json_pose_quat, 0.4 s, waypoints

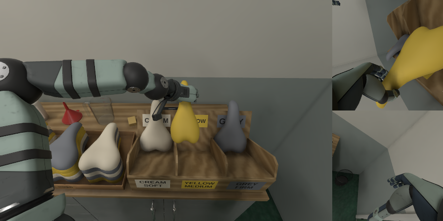R 446 -411 1341, 1 -1 -100, 91 -42 1, 81, tips 13 -10 103, 18 89 104, 3 90 105, -11 90 102. L 586 148 1204, 69 27 -67, -35 94 1, 34, tips 13 -17 104, 17 -64 105, 3 -63 105, -11 -61 102. Base. Head 23 41. Camera 132 33 1549, 69 29 -66, 39 -92 0
{"right": {"position": [0.446, -0.411, 1.341], "rotation": [0.006, 0.842, 0.540, -0.001], "gripper": 0.081, "thumb": [0.013, -0.010, 0.103], "index": [0.018, 0.089, 0.104], "middle": [0.003, 0.090, 0.105], "ring": [-0.011, 0.090, 0.102]}, "left": {"position": [0.586, 0.148, 1.204], "rotation": [0.401, -0.162, 0.898, 0.078], "gripper": 0.034, "thumb": [0.013, -0.017, 0.104], "index": [0.017, -0.064, 0.105], "middle": [0.003, -0.063, 0.105], "ring": [-0.011, -0.061, 0.102]}, "base": [0.000, 0.000, 0.000], "head": [0.400, 0.716]}

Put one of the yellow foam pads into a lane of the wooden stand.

{"right": {"position": [0.447, -0.412, 1.340]}, "left": {"position": [0.609, 0.092, 1.207], "rotation": [0.476, -0.154, 0.861, 0.092], "gripper": 0.018, "thumb": [0.014, -0.036, 0.099], "index": [0.017, -0.054, 0.104], "middle": [0.003, -0.057, 0.103], "ring": [-0.011, -0.058, 0.101]}}
